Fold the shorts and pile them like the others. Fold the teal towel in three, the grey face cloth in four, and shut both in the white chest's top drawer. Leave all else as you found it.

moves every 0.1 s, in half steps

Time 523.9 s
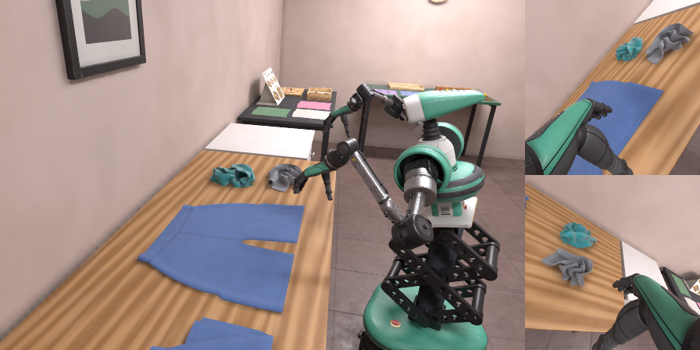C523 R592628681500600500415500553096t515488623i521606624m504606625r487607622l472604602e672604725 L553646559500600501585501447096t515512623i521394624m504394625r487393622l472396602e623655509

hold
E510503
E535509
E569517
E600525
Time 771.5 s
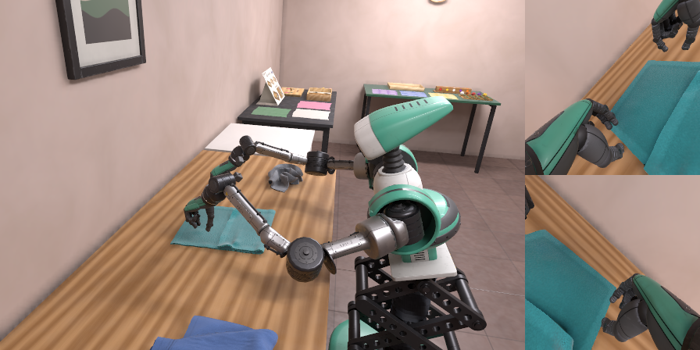C523 R466668596501600500400501507017t515524624i515570625m507544574r490540566l479540559e564646627 L457666532502600506585502447032t515477624i524429626m507430625r490460566l479461560e534649461

R472500504 L465504508494472501500
R472500502500500502500 L467504507494474501500
R474500504 L467504507492476502500
R476500503 L469504507494478501500
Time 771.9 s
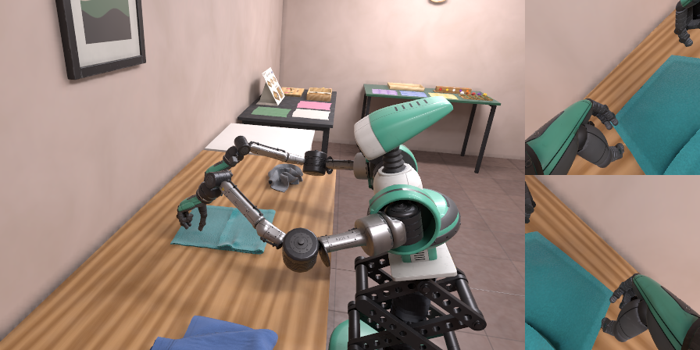C523 R460668597501600500400501507017t515524624i515570625m507544574r490540566l479540559e562644623 L450667533501600502593500463032t515477624i524429626m507430625r490460566l479461560e532646468

R476500503500500502500 L471504508494480501500
L480502504497486503500
R494498499
hold
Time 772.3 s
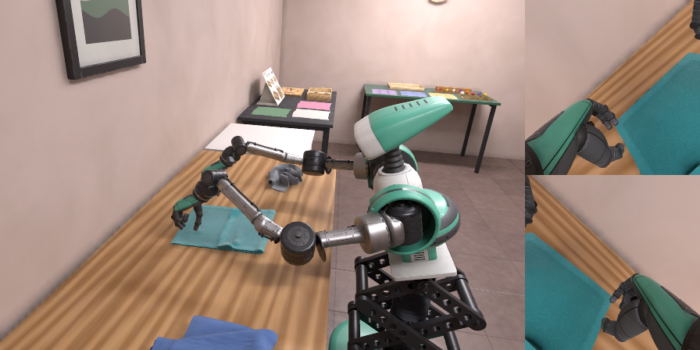C523 R458668597500600500400500507017t515524624i515570625m507544574r490540566l479540559e560643621 L446668534500600500596500471032t515477624i524429626m507430625r490460566l479461560e531645473

hold
hold
Rt500499501i500502501m499500501
Rt500492502i500511502m499501510
Rt500479502i503521502m498514535
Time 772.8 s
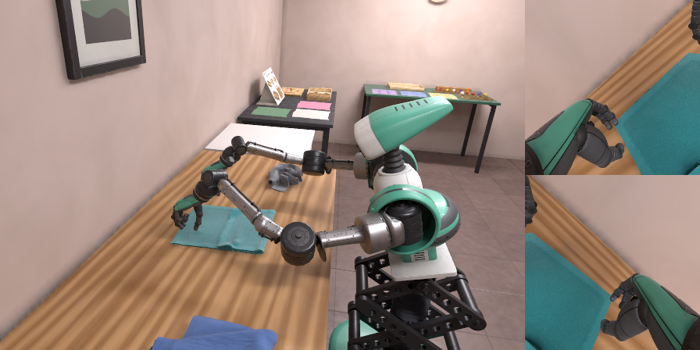C523 R458668597500600500400500507026t515519626i515577627m506543581r490540566l479540559e560643621 L446668534500600500596500471032t515477624i524429626m507430625r490460566l479461560e531645472

Rt500470499i506528499m498537546
Rt500473496i505522497m499557536
Ri506514496m502543515
Rm502525502
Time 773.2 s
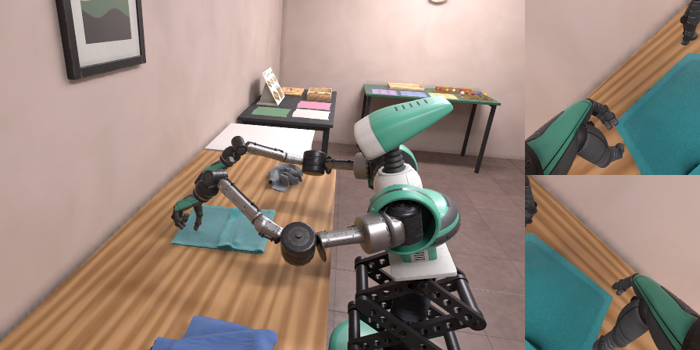C523 R458668597500600500400500507093t515490623i521601626m505595626r490540566l479540559e560643621 L446668534500600500596500471032t515477624i524429626m507430625r490460566l479461560e531645472

Rm502511500
hold
Rm500503500
B501500500
B506501500
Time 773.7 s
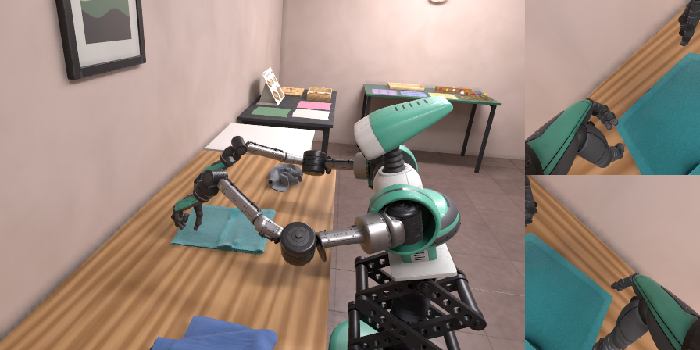C523 R458668597500600500400500507096t515488623i523602626m506606626r490540566l479540559e560643621 L446668534500600500596500471032t515477624i524429626m507430625r490460566l479461560e531645472

B513502500
R498502500 B521503499
L496504501 B524503499
B523502499
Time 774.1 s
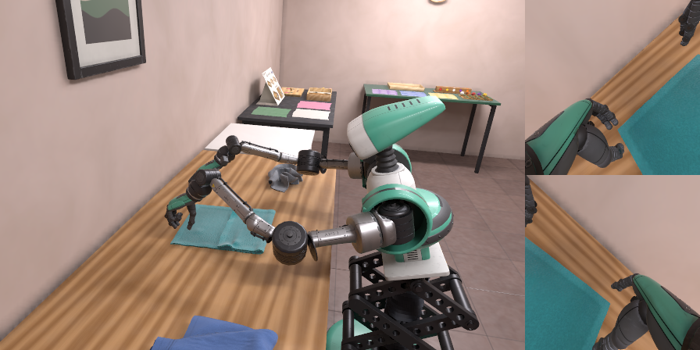C523 R451669598500600500400500508096t515488623i523602626m506606626r490540566l479540559e553643621 L439668535500600500596500471032t515477624i524429626m507430625r490460566l479461560e523645473

B517502499
B509501499
hold
hold
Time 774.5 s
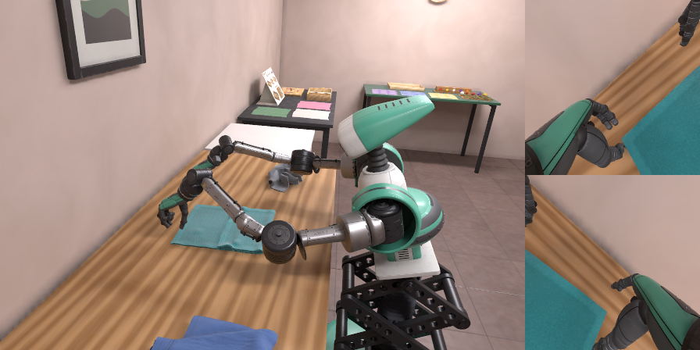C523 R446669599500600500400500508096t515488623i523602626m506606625r490540566l479540559e549643622 L434668536500600500596500470032t515477624i524429626m507430625r490460566l479461560e518645474

hold
hold
hold
hold
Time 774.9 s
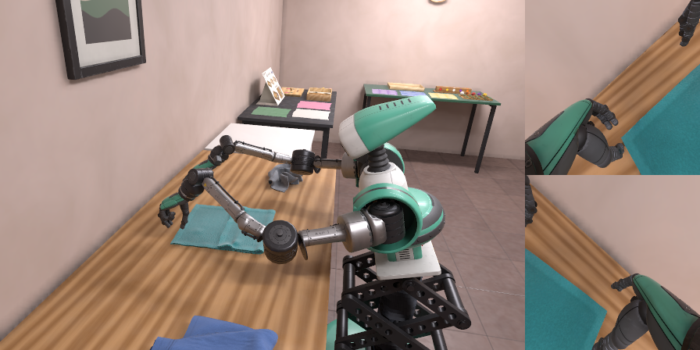C523 R446669599500600500400500508096t515488623i523602626m506606625r490540566l479540559e549643622 L435668536500600500596500470032t515477624i524429626m507430625r490460566l479461560e519645474

hold
hold
hold
hold
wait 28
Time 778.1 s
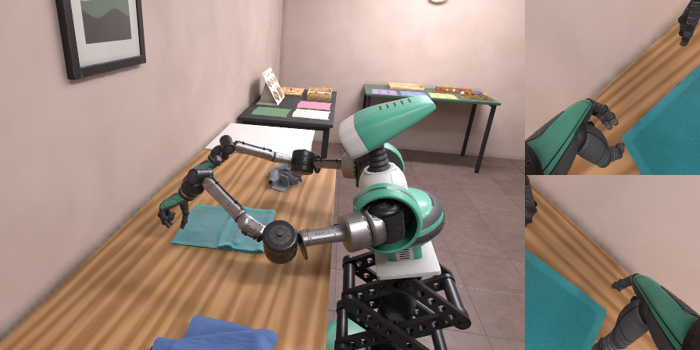C523 R446668599500600500400500508096t515488623i523602625m506606625r490540566l479540559e549643622 L435668536500600500596500470032t515477624i524429626m507430625r490460566l479461560e519645474

R509500496500500498500t500510502i500499500m500497500
R517500492t500515502i500494500m500492500
R521500491500498498500t500517502i500491500m500488500
R523498493501498496500t500513500m500488500
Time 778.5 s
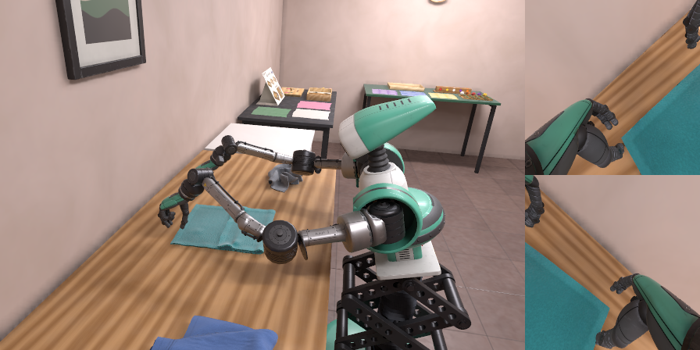C523 R449669598501600500400501507076t515504625i523593626m506596625r490540566l479540559e550644624 L435668536500600500596500470032t515477624i524429626m507430625r490460566l479461560e519645474

R525498492t500511500i500492499m500488500
R525500491499500496500t500512500i500490500m500488500
R525500491499498496500t500513500i500490500m500488500
R525498491499498494500t500511500i500489500m500488500
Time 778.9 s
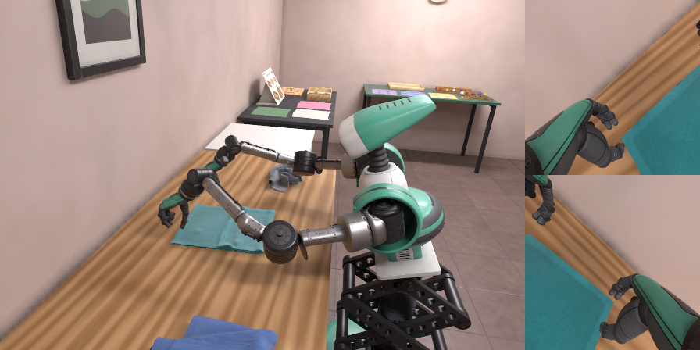C523 R454669596504600500400504506048t515519625i523582626m506581626r490540566l479540559e551645626 L435668536500600500596500470032t515477624i524429626m507430625r490460566l479461560e519645474

R525498491t500507500i500489500m500488500
R526500490499500496500t500502500i500489500m500495500
R526502490501498494500t500502500i500494500m500495500
R526500490t501502499i500498499m500498499
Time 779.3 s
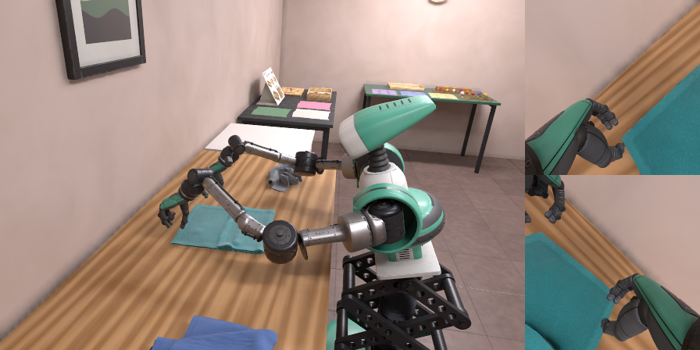C523 R459669594508600500400508506033t515524625i523570626m506572626r490540566l479540559e553647628 L435668536500600500596500470032t515477624i524429626m507430625r490460566l479461560e519645474

R526500490499498494500t501508498i500497499m500494499r500500498l500500499
R527500492t501500500i500499500m500498500r499500500l500499500
R529500492501498494500t500498500r500500501
R529500492501498494500r500500501l500500501
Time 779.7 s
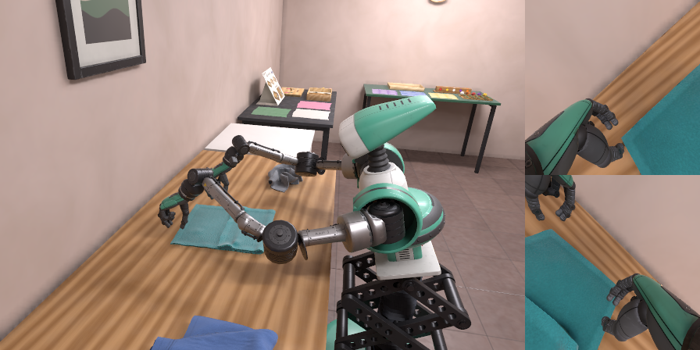C523 R465669592511599500401511505029t515525624i523569625m506569625r490540566l479539559e554648630 L435668536500600500596500470032t515477624i524429626m507430625r490460566l479461560e519645474

R527500492
R527502492499500496500
R529502492499498494500t500500501
R529502494501498494500
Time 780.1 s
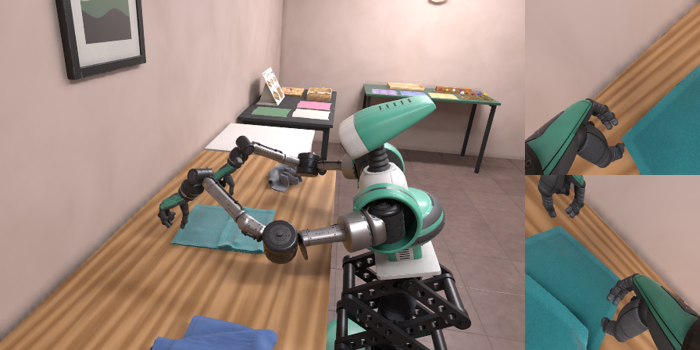C523 R470670590513599499401513504030t515524624i523569625m506569625r490540566l478539560e556649631 L435668536500600500596500470032t515477624i524429626m507430625r490460566l479461560e519645474

R529504494501498494500
R531508491501496494500e509502512
R531512491499496494500
R527514494499498494500
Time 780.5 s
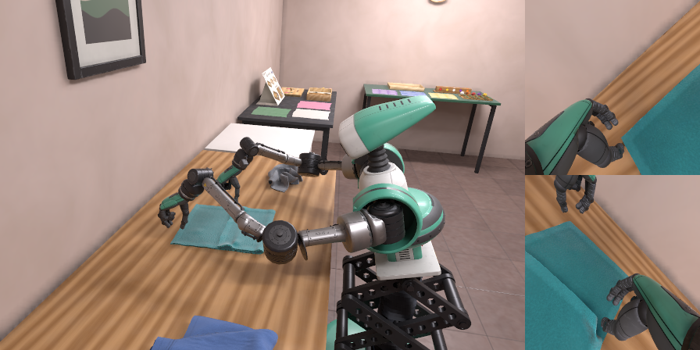C523 R477671589518598500402518502030t515524625i523569625m506569625r490540566l478539560e558650634 L435668536500600500596500470032t515477624i524429626m507430625r490460566l479461560e519645474

R520516496499498494500
R512514497501498494500
R506516499
R503518497
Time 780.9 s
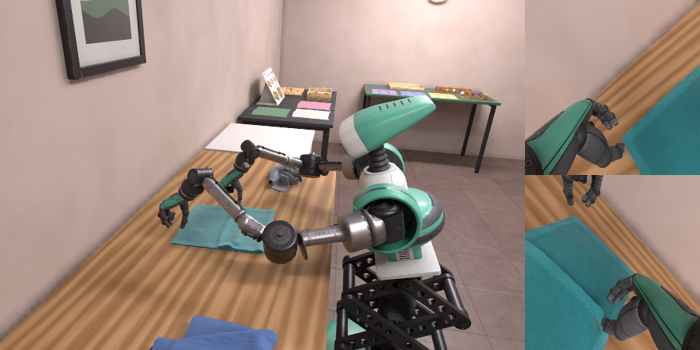C523 R479675588521598500402521501030t515524625i523569625m506569625r490540566l478539560e558652634 L435668536500600500596500470032t515477624i524429626m507430625r490460566l479461560e519645474

R502522500
R502522500
R502524500
R502522500
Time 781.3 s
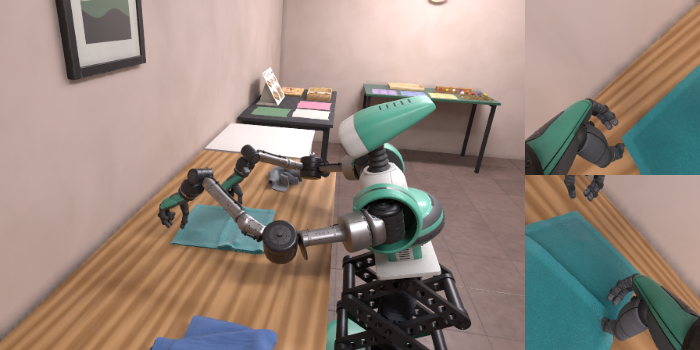C523 R480680588521598500402521501030t515524625i523569625m506569625r490540566l478539560e560654635 L435668536500600500596500470032t515477624i524429626m507430625r490460566l479461560e519645474

R500514500
hold
hold
hold
R504500499t500506500i500495500m500495500
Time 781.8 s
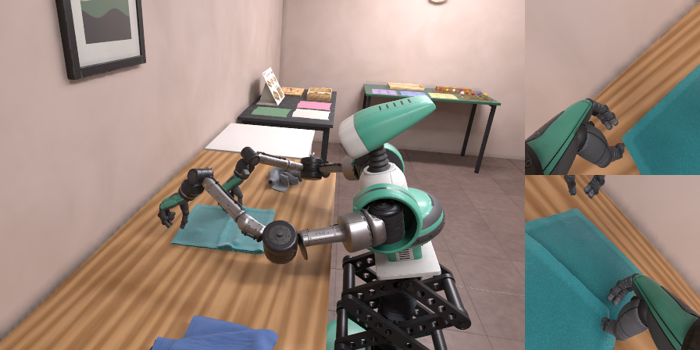C523 R479681588521598500402521501029t515525625i523569625m506569625r490540566l478539560e560655635 L435668536500600500596500470032t515477624i524429626m507430625r490460566l479461560e519645474

R505500497498498500500
R505500497t500506500i500495500m500495500
R505500495t500505500i500495500m500495500
R507502494t500505500i500495500m500495500
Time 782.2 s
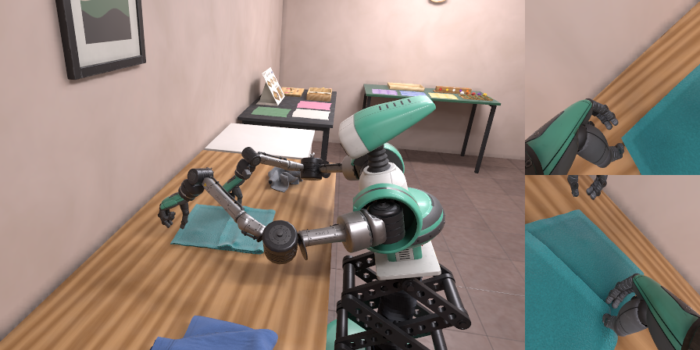C523 R480681587521598499402521500015t515532625i523562626m506562625r490540566l478539560e560655635 L435668536500600500596500470032t515477624i524429626m507430625r490460566l479461560e519645474

R507502494t500506500i500494500m500495500
R507500496t500506500i500494500m500495500
R507500496t500506500i500494500m500495500
R507500496t500506500i500494500m500495500
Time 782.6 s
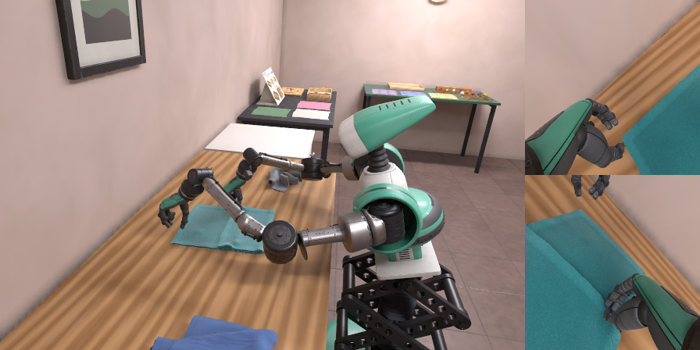C523 R482681586521598499402521500001t516539625i523555626m506555626r490540566l478539560e561656635 L435668536500600500596500470032t515477624i524429626m507430625r490460566l479461560e519645474

R505500495t500507500i500494500m500495500
R503500497t499506500i500493499m500494500
Rt500506499i500494498m500494499
Rt500506498i499497499m500499499
